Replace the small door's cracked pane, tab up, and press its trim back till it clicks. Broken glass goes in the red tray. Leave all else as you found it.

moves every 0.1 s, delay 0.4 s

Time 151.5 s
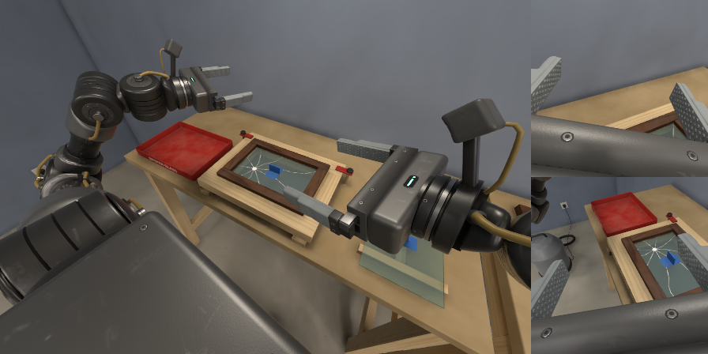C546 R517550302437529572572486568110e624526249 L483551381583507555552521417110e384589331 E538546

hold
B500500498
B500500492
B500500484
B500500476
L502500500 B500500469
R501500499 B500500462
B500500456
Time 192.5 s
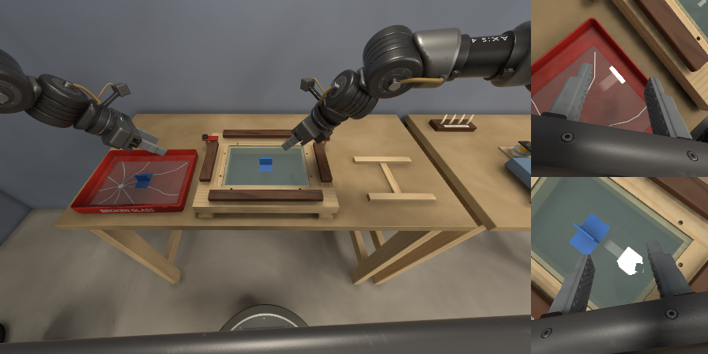C550 R519595362459583538568500574054e605523318 L426596358544582536564499423054e357531284 E498550

R519494500499518499500 L523494503500480500500
R520494500500518500500 L523494503500481500500
R520495500500519500500 L522494503499481500500e539477524
R520495499500519500500 L523494503500481500500e543475523
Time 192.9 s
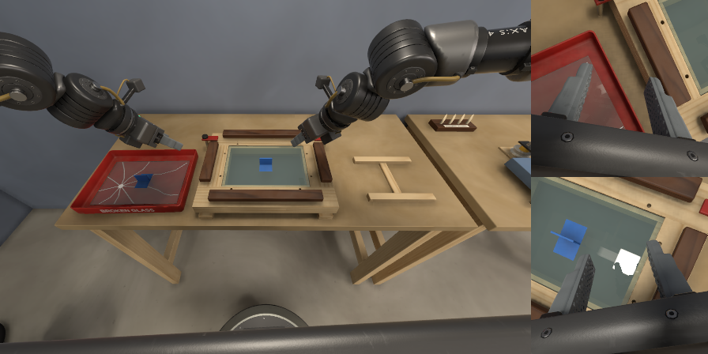C550 R526593361470583548585500553054e605519316 L435594359533582546582500443054e364526291 E498550

R520495499500519499500 L523494503500480500500
R519495499500518499500 L522494502500480500500
R517495499500516500500 L519495502500483500500
R514497499500513500500e491487496 L515496501500487500500
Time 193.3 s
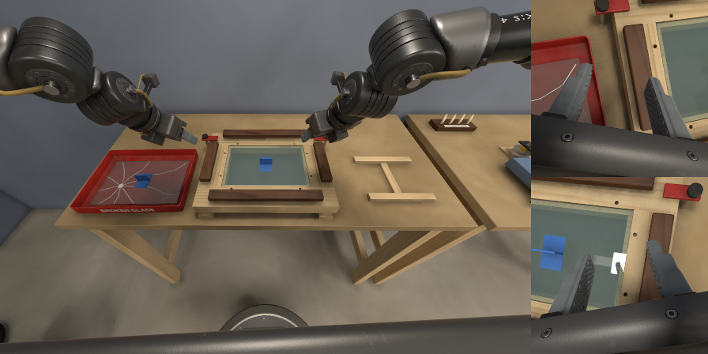C550 R534591361483583553595500530054e603514314 L445591360519583553594500466054e377519300 E498550

R508498499500508500500 L509497501500492500500
hold
hold
hold
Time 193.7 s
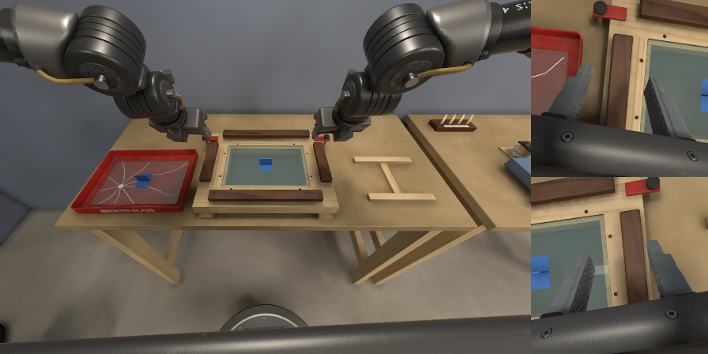C550 R542589361496583556600500506054e599510314 L453589361505582556600500492054e395511308 E498550

R500500500
hold
hold
R500500500 L500501500
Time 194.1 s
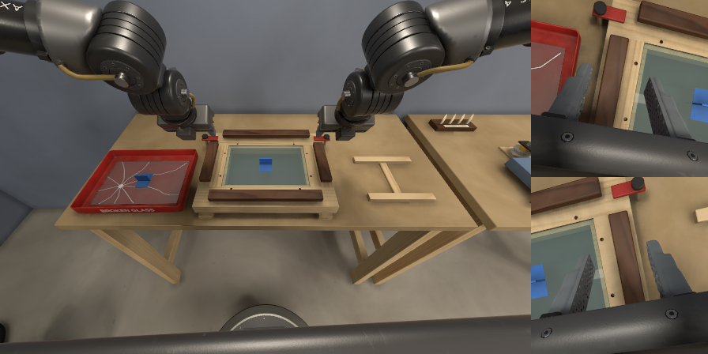C550 R544589361500583556600500499054e598507313 L455588362501582557600500499054e400509310 E498550

hold
hold
hold
R500500500
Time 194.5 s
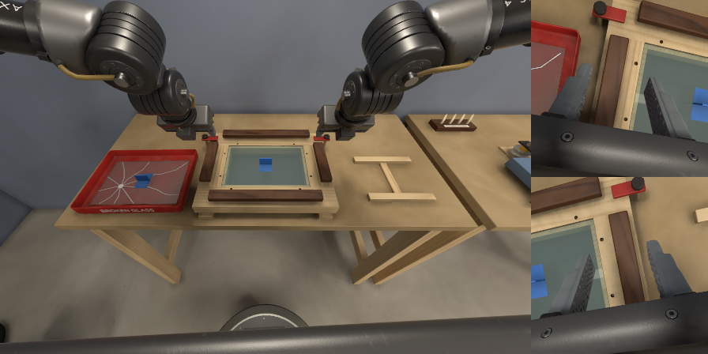C550 R544589361500583556600500499054e598507313 L455589362501582557600500499054e400509310 E498550

hold
R500503500 L500503500
R500509500 L500509500
R500519500 L500519500
R500532500 L499532500
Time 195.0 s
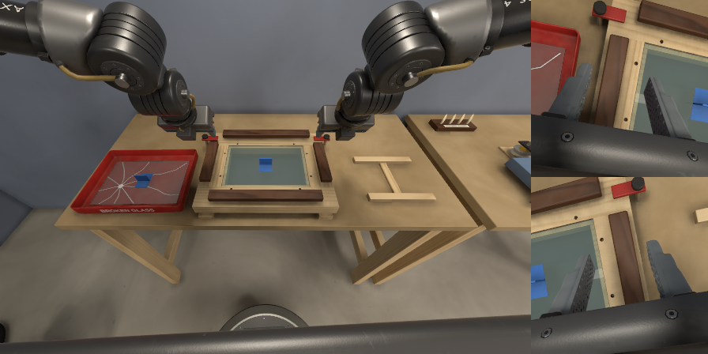C550 R544589361500583556600500499054e598507313 L455589362501582557600500499054e400509310 E498550

R500539500 L499539500499499500500
R500539500 L500538501
R500532500e494519511 L500532501500500500500e505519509
R500524499 L500524499e505515507
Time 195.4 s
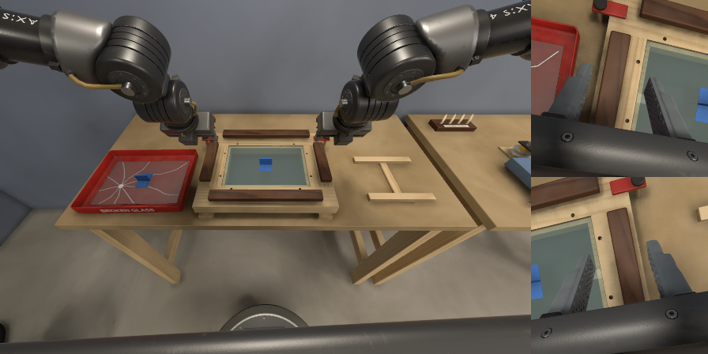C550 R544594361500583556600500499054e598509315 L455594362501582557600500499054e400511311 E498550

R500518498 L500518499
R500514499 L500515499
R500511500 L500510500
hold
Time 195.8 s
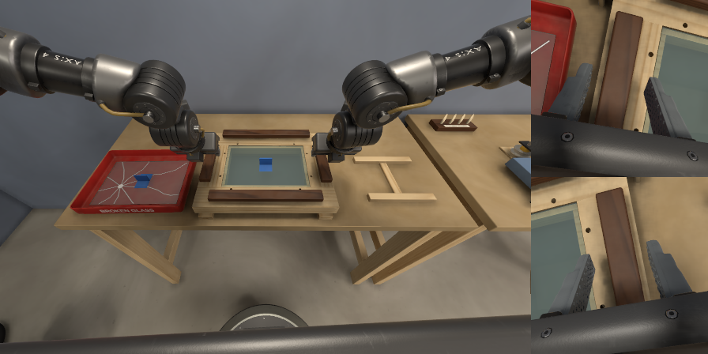C550 R544609361500583556600500499054e596519319 L455608362500583556600500499054e402521316 E498550

hold
hold
R500499499500500500460 L500500499500500500460
R500500500500500500460 L500500500500500500460
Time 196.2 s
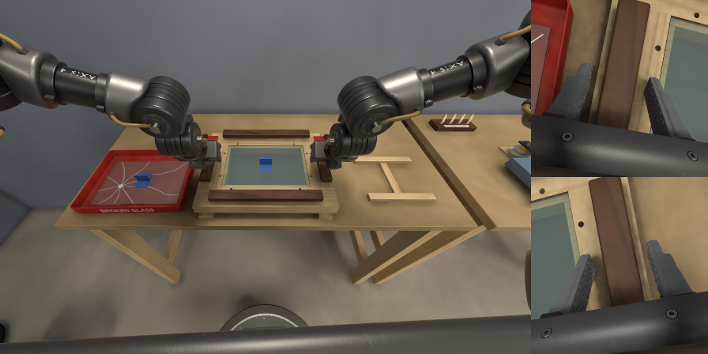C550 R544614361500583556600500499054e595523321 L455614362501583556600500499054e402526318 E498550

R500500500500500500460 L500500500500500500460
R500500500500500500463 L500500500500500500460
hold
hold
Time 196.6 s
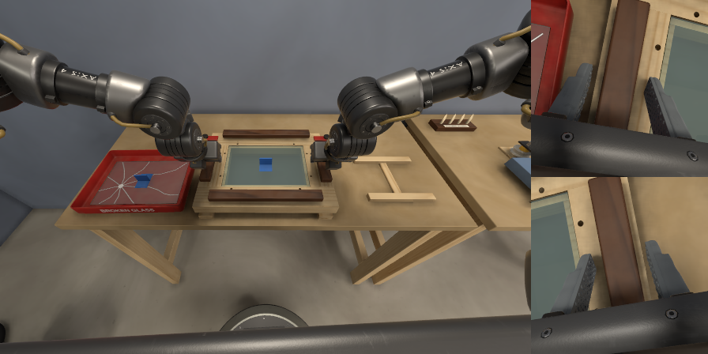C550 R544614361500583556600500499044e595523322 L455614362501583556600500499047e402526318 E498550

R499498500 L501498500
R497495500 L503495500
R491494500 L509493500
R482496500 L518496500
R478499500 L522499499
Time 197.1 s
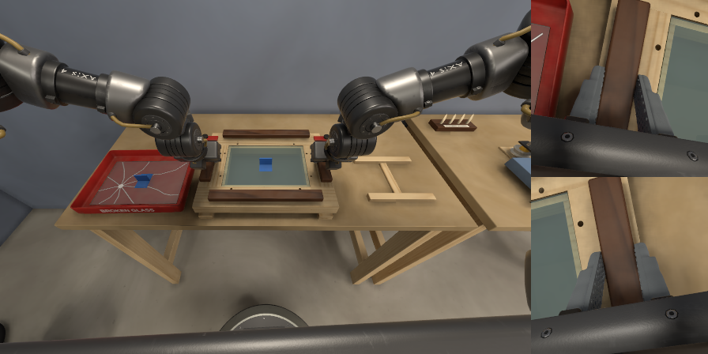C550 R544614361500583556600500499031e595524322 L455614362501583556600500499031e402526318 E498550

R480500500 L520501499
R487501500 L514501500
R493501500 L507501500
R498502499 L502502500
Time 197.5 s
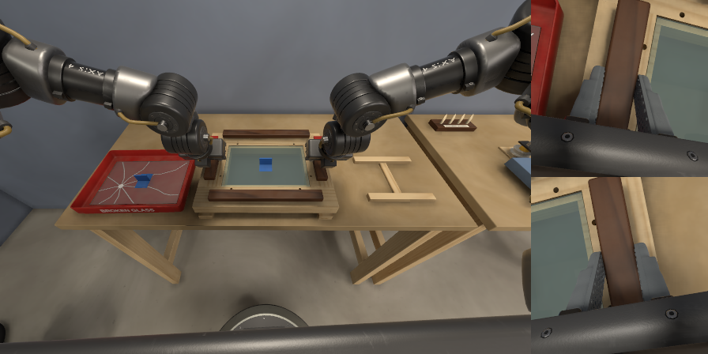C550 R540612361500583556600500499031e591522323 L459612362501583556600500499031e406524319 E498550

R500503499 L500503500
R500505500 L499504500
R500505500 L499504499
R500504500 L500504499
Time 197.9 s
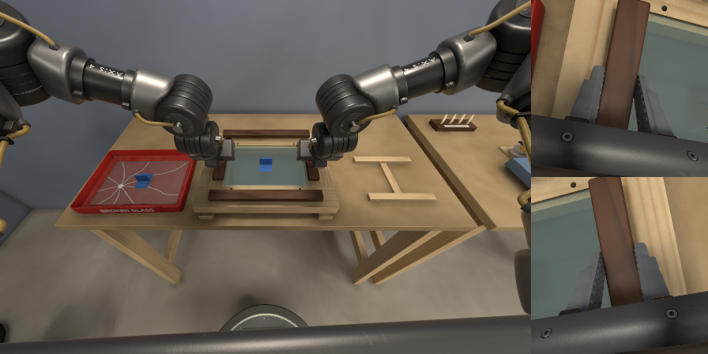C550 R534613361500583556600500499031e585522324 L465613362501583556600500499031e412525320 E498550

R500502500 L500503499
R500501500 L500502500
L500501500
hold
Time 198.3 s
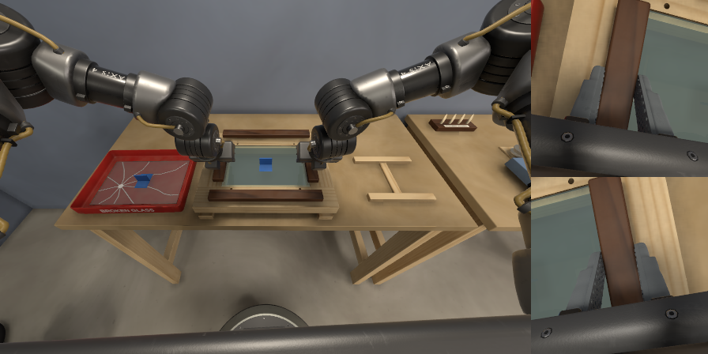C550 R534615361500583556600500499031e585524325 L465614362501583556600500499031e412526321 E498550

hold
R500503500 L500503500
R500506500 L500505501
R500508501 L500507501
R500510502 L500509502
